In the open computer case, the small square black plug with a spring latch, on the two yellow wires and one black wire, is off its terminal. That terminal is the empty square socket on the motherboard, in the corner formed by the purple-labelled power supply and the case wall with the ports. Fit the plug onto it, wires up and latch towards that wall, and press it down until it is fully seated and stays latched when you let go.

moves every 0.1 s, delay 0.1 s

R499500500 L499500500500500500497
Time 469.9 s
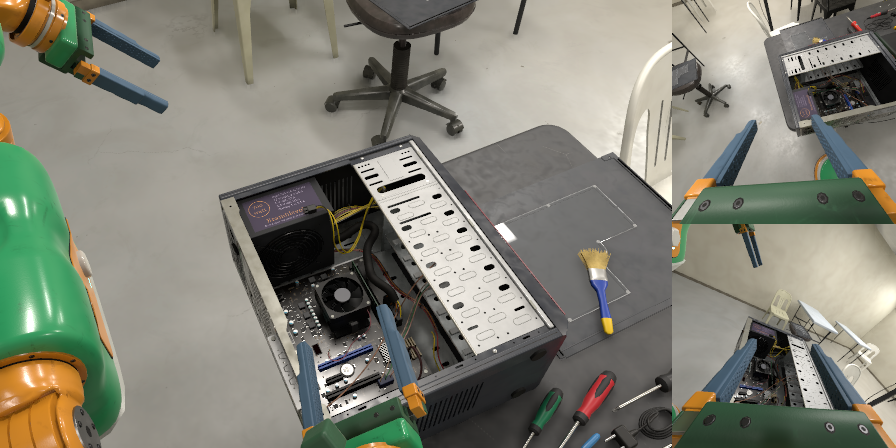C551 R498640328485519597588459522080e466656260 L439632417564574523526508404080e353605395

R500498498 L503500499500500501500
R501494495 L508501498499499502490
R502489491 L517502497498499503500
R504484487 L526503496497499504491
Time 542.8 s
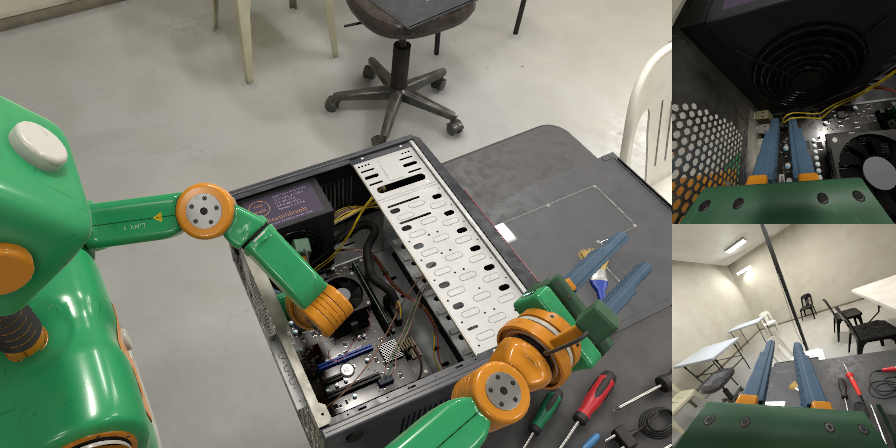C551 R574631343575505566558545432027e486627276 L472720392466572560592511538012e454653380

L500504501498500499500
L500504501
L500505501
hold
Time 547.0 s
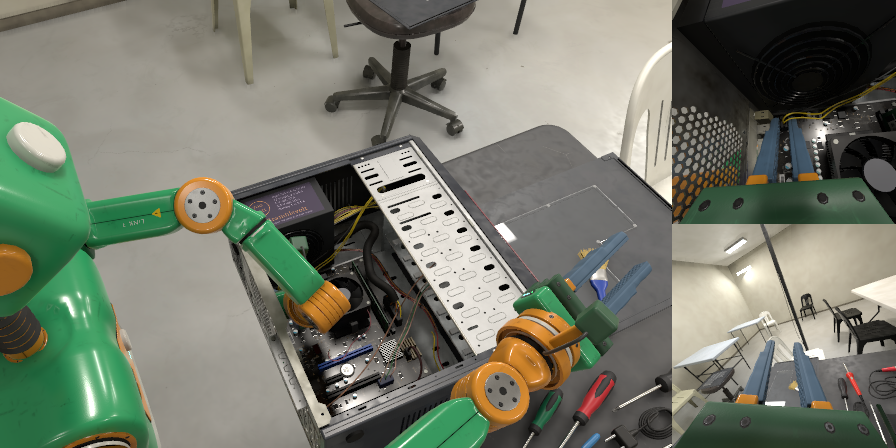C551 R574631343575505566558545432027e486627276 L472721392467573559592511538012e454652381

hold
hold
hold
hold
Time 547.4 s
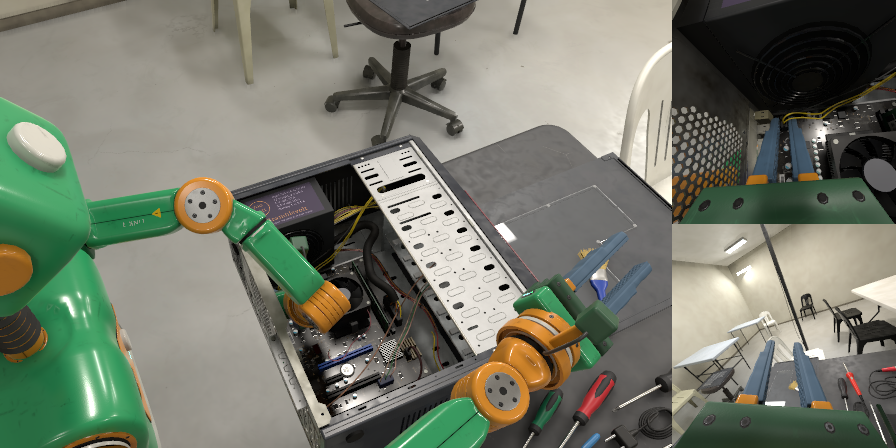C551 R574631343575505566558545432027e486627276 L472721392467573559592511538012e454652381

hold
hold
hold
hold
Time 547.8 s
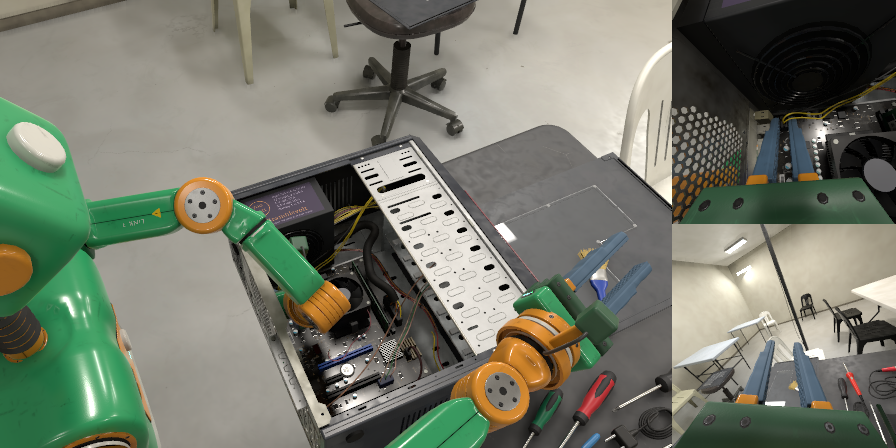C551 R574631343575505566558545432027e486627276 L472721392467573559592511538012e454652381

hold
hold
hold
hold
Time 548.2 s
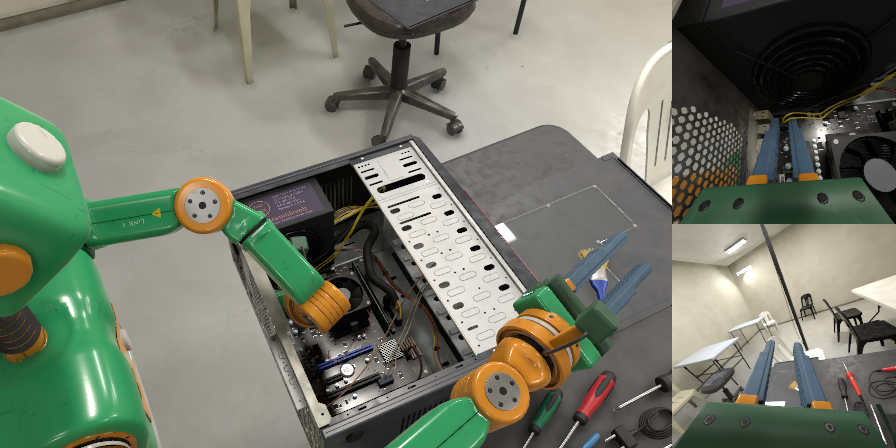C551 R574631343575505566558545432027e486627276 L472721392467573559592511538012e454652381

hold
hold
hold
hold
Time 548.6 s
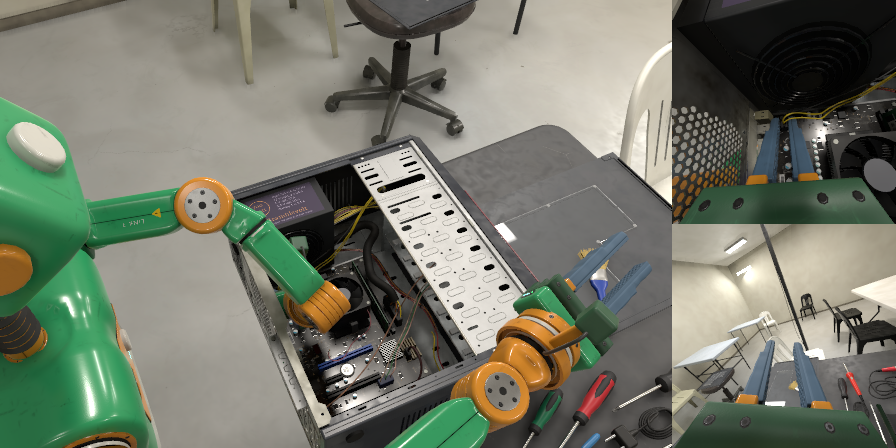C551 R574631343575505566558545432027e486627276 L472721392467573559592511538012e454652381

hold
hold
hold
hold
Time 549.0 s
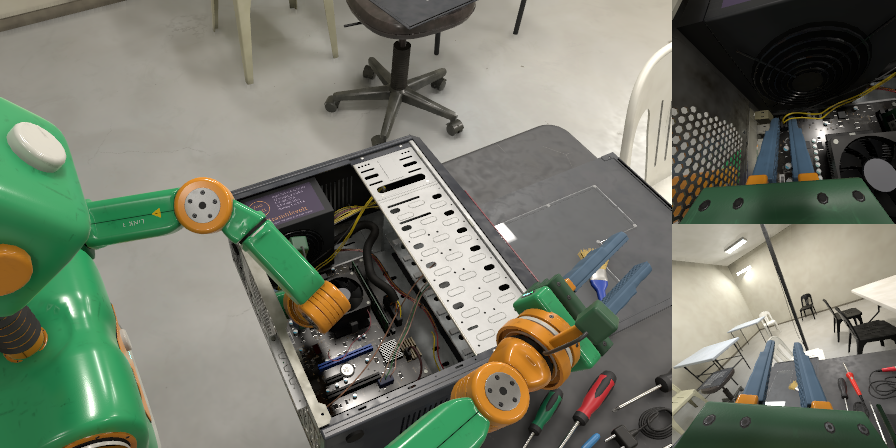C551 R574631343575505566558545432027e486627276 L472721392467573559592511538012e454652381

hold
hold
hold
hold
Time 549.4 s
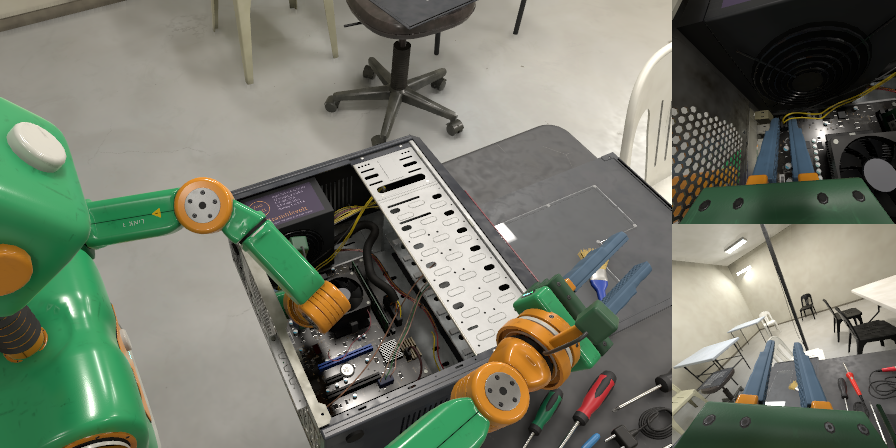C551 R574631343575505566558545432027e486627276 L472721392467573559592511538012e454652381

hold
hold
L498505500
L498503500
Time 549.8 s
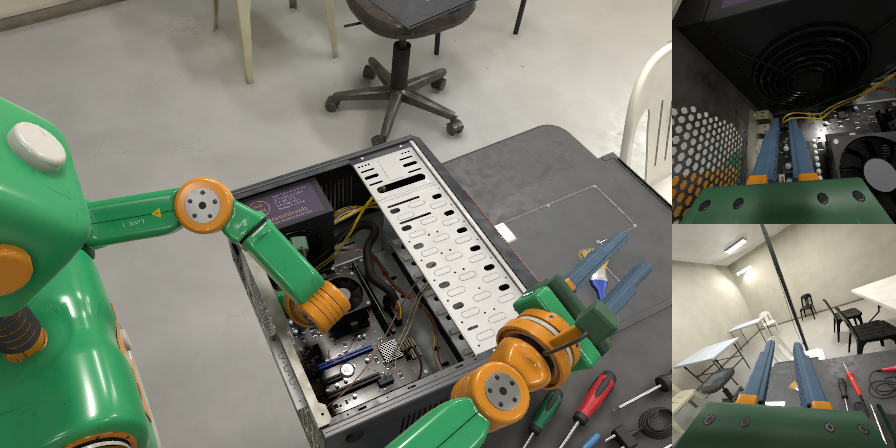C551 R574631343575505566558545432027e486627276 L472721392467573559592511538012e454652381

L499502500
L499500500499500500500
L499499500500501500500
L499498500
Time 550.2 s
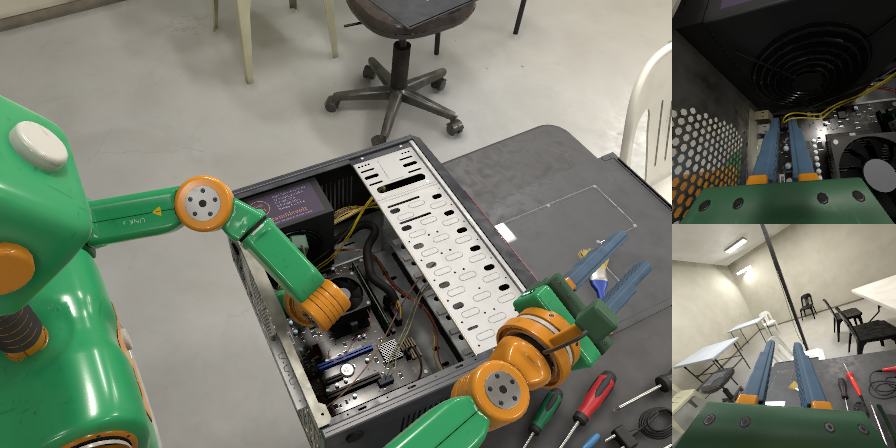C551 R574631343575505566558545432027e486627276 L472721392467574559592511538012e454652382

hold
hold
hold
hold
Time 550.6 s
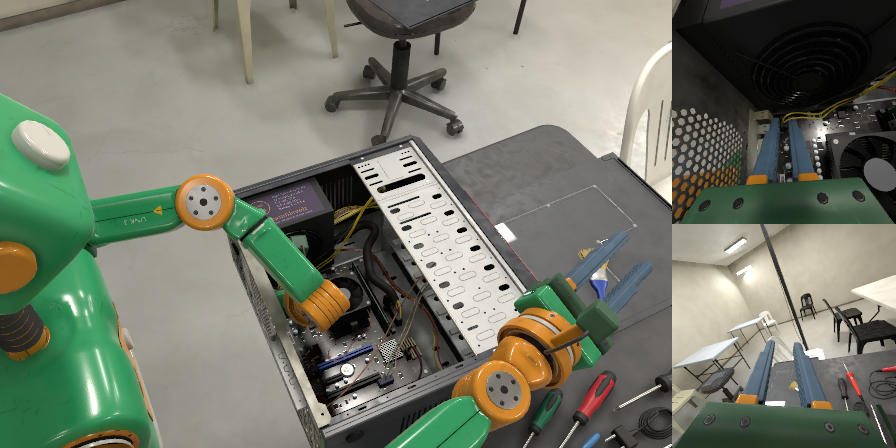C551 R574631343575505566558545432027e486627276 L472721392467574559592511538012e454652382

hold
hold
hold
hold
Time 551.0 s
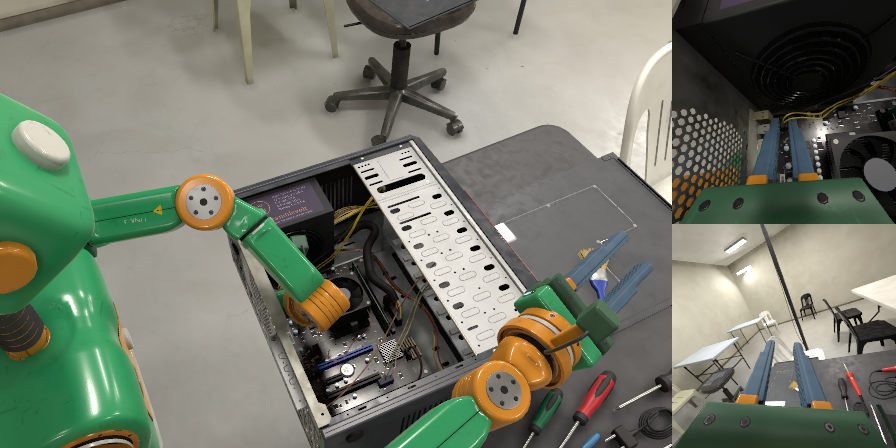C551 R574631343575505566558545432027e486627275 L472721392467574559592511538012e454652382

hold
hold
hold
hold
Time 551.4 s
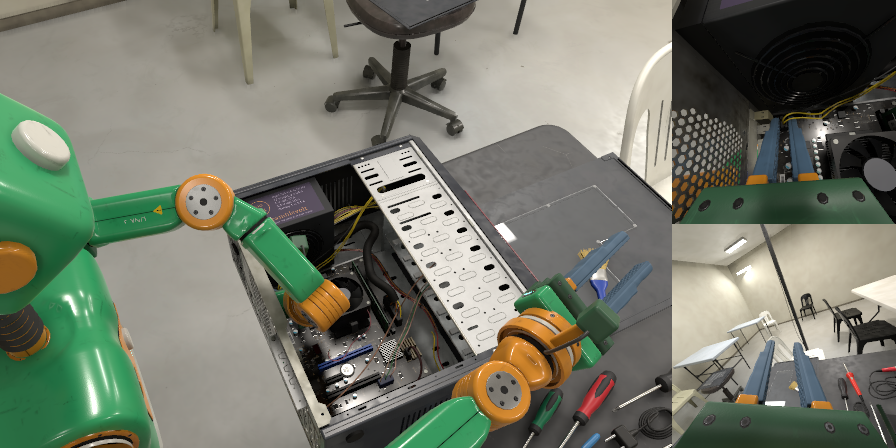C551 R574631343575505566558545432027e486627275 L472721392467574559592511538012e454652382

hold
L499498500
hold
hold
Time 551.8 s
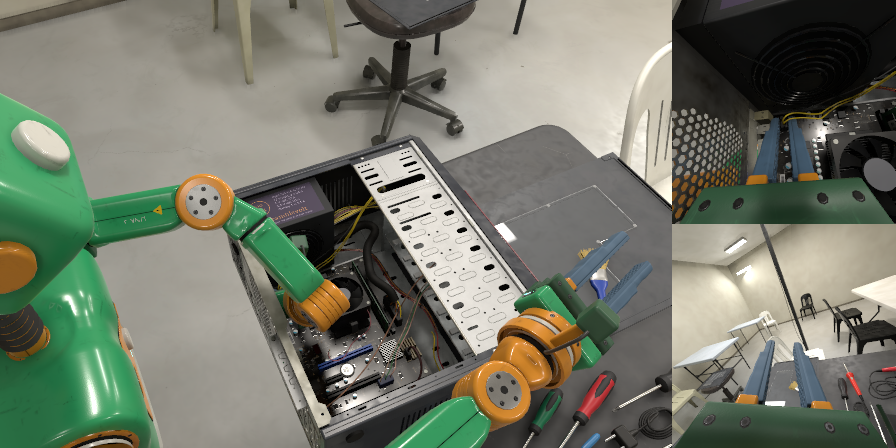C551 R574631343575505566558545432027e486627275 L472721392467574559592511538012e454652382

hold
hold
hold
hold
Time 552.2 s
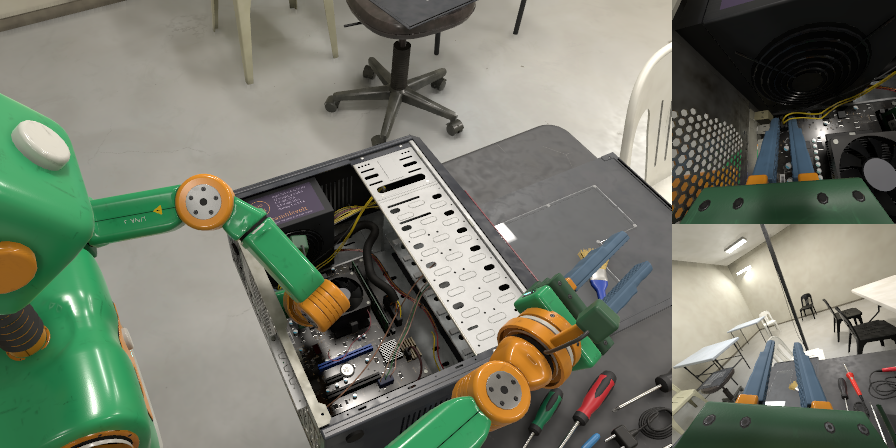C551 R574631343575505566558545432027e486627275 L472721392467574559592511538012e454652382

hold
hold
hold
hold
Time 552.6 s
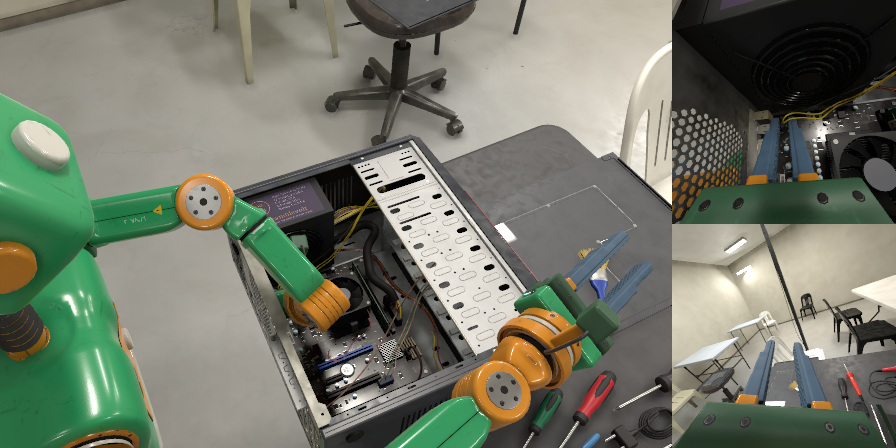C551 R574631343575505566558545432027e486627275 L472721392467574559592511538012e454652382

hold
hold
hold
L499498500
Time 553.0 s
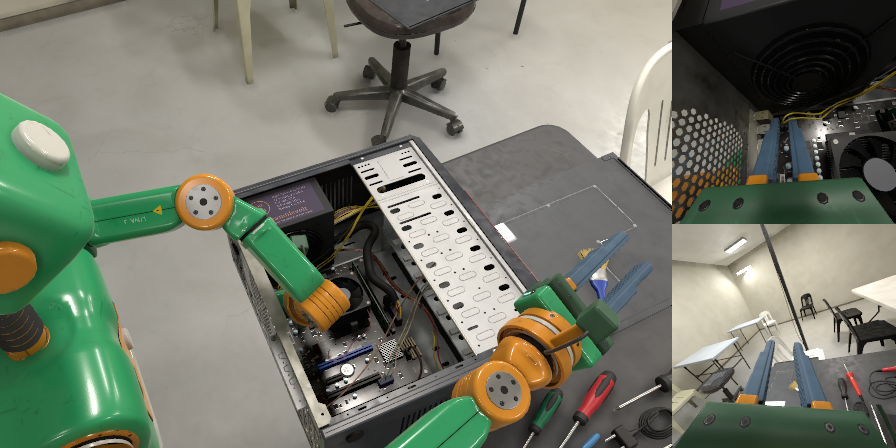C551 R574631343575505566558545432027e486627275 L472721392467574559592511538012e454652382

hold
hold
hold
hold
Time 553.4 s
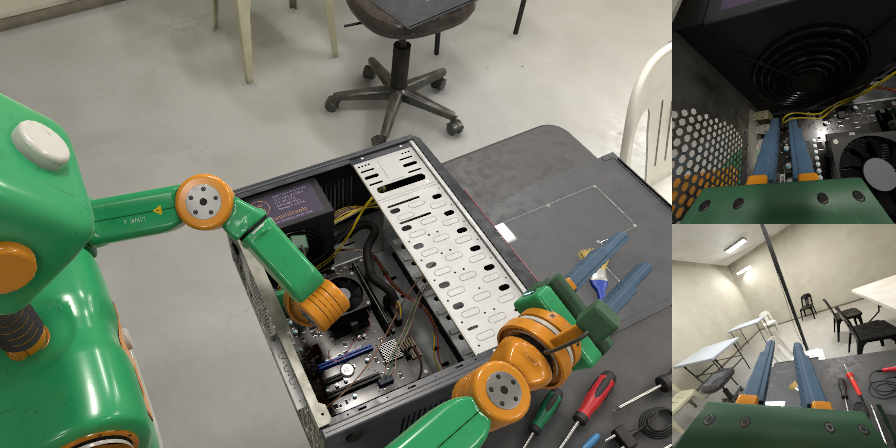C551 R574631343575505566558545432027e486627275 L472721392467574559592511538012e454652382

hold
hold
hold
hold
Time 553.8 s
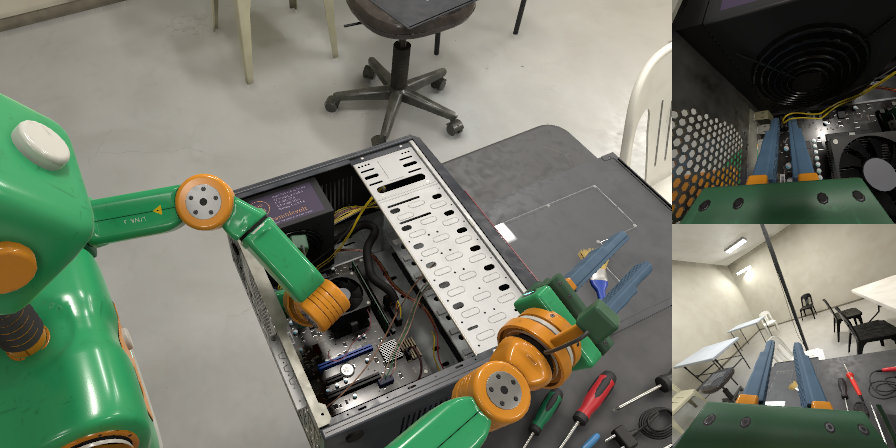C551 R574631343575505566558545432027e486627275 L472721392467574559592511538012e454652382

hold
hold
hold
hold
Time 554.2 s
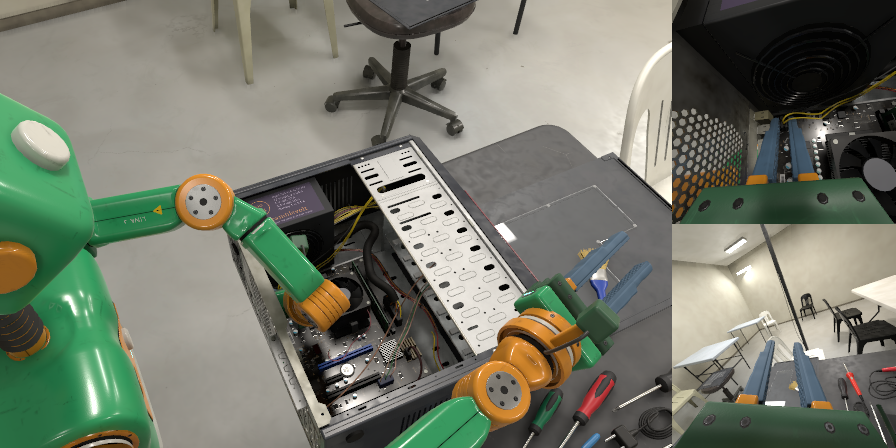C551 R574631343575505566558545432027e486627275 L472720392467574559592511538012e454652382

hold
hold
hold
hold
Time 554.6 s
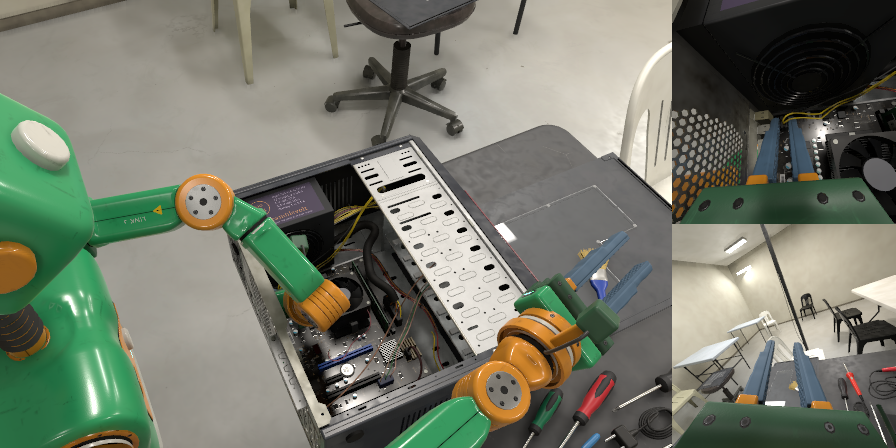C551 R574631343575505566558545432027e486627275 L472720392467574559592511538012e454652382

hold
hold
hold
hold
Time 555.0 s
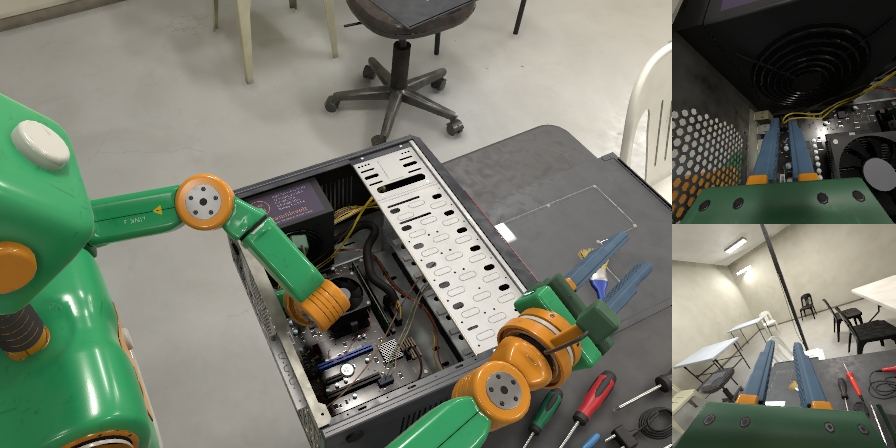C551 R574631343575505566558545432027e486627275 L472720392467574559592511538012e454652382

hold
hold
hold
hold
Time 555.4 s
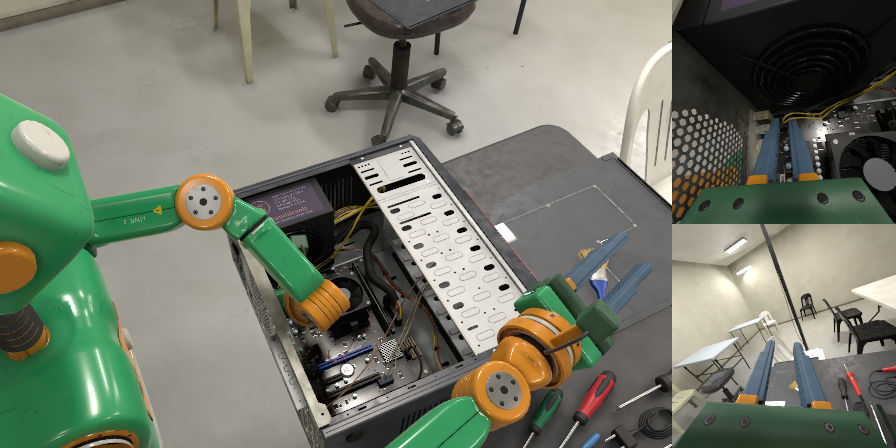C551 R574631343575505566558545432027e486627275 L472720392467574559592511538012e454652382

hold
hold
hold
hold
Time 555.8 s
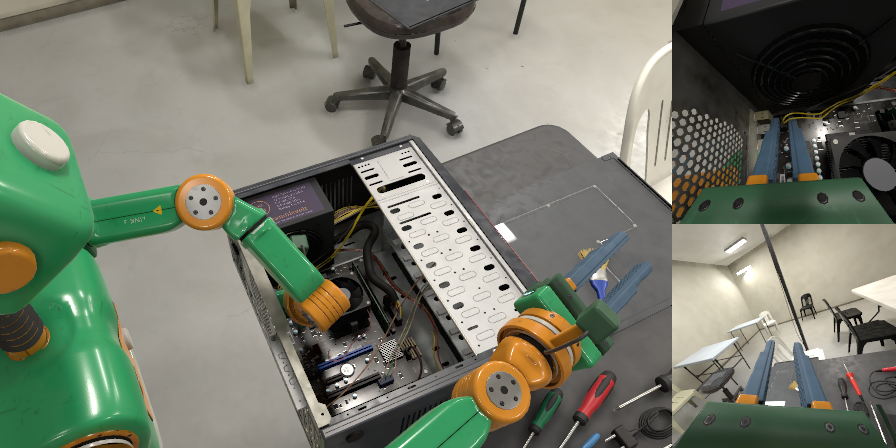C551 R574631343575505566558545432027e486627275 L472720392467574559592511538012e454652382

L499500500
L499502500
L499504500499500500500
L499506500
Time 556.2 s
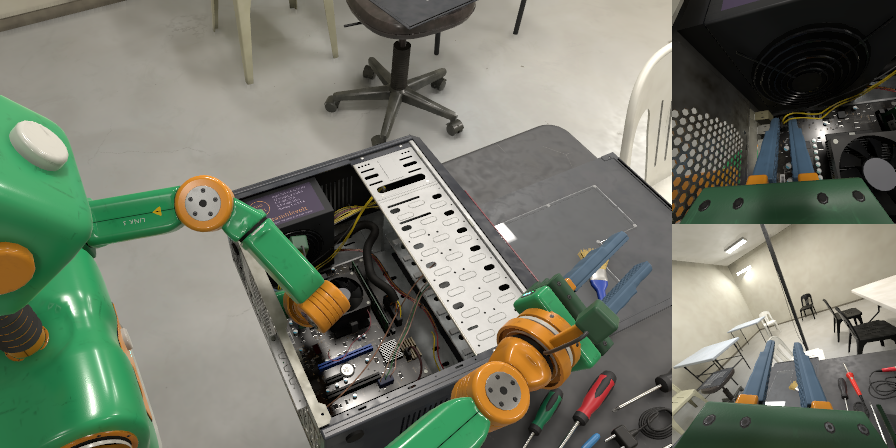C551 R574631343575505566558545432027e486627275 L472720392467573559592511538012e454652381

L499507500498499499500
L499509501
hold
hold
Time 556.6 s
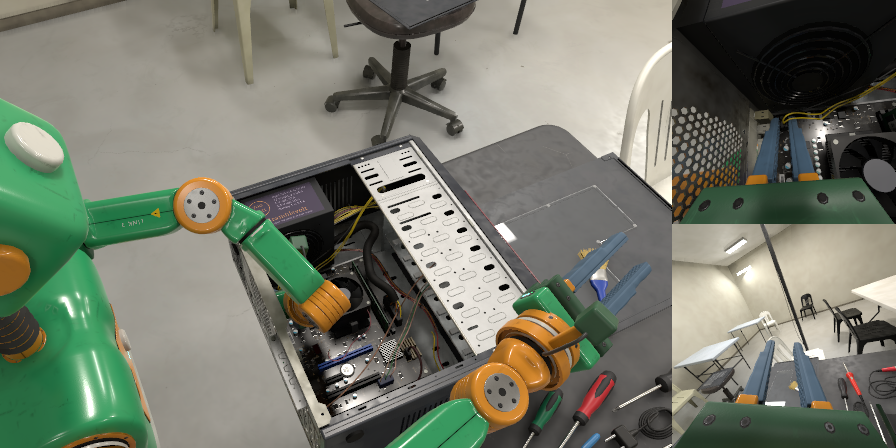C551 R574630342575505566558545432027e486627276 L472721392467573559592511539012e454653381

hold
hold
hold
hold
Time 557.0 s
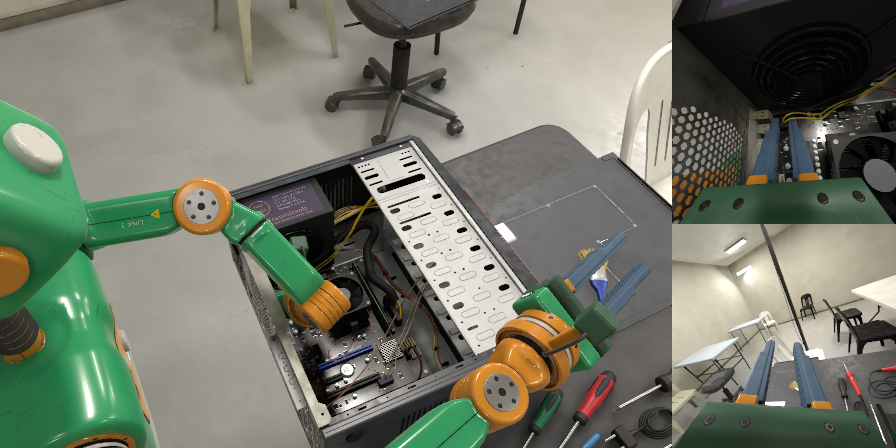C551 R574631342575505566558545432027e486627276 L472721392467573559592511539012e454653381

hold
hold
hold
hold
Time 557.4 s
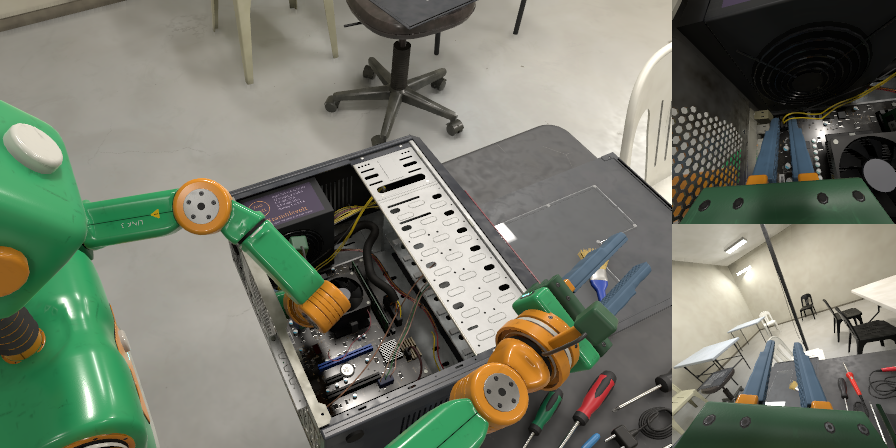C551 R574631342575505566558545432027e486627276 L472721392467573559592510539012e454653381

hold
hold
hold
hold
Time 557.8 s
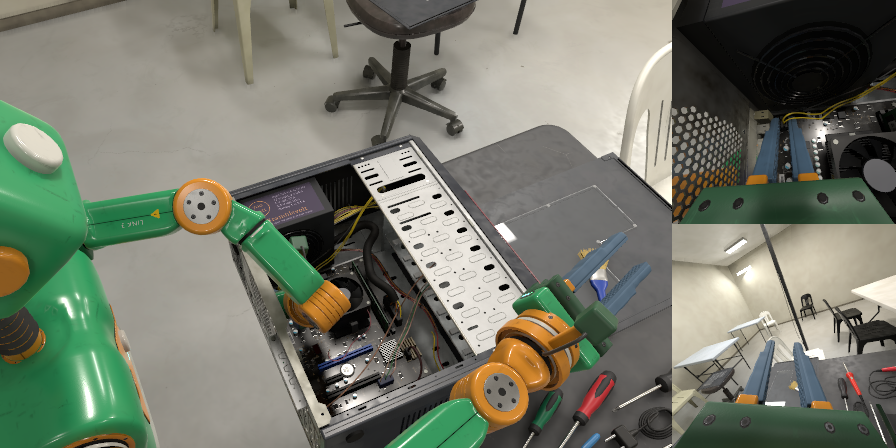C551 R574631342575505566558545432027e486627276 L472721392467573559592511539012e454653381

hold
hold
hold
hold
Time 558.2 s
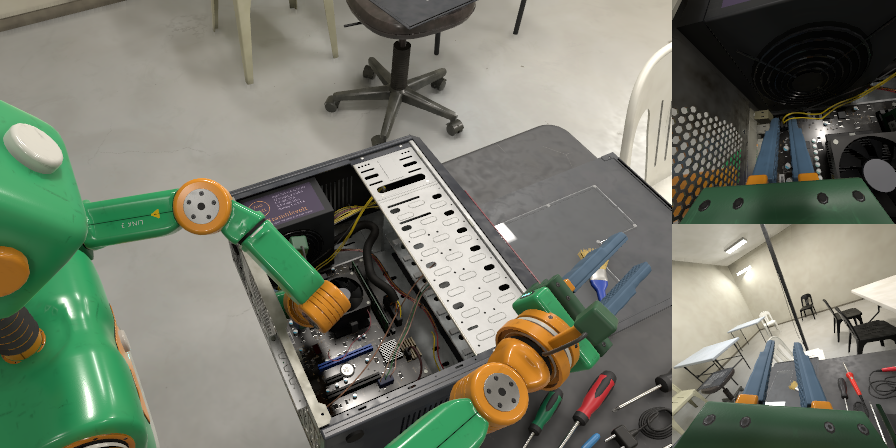C551 R574631342575505566558545432027e486627276 L472721392467573559592511539012e454653381

hold
hold
hold
L499506501498501500490
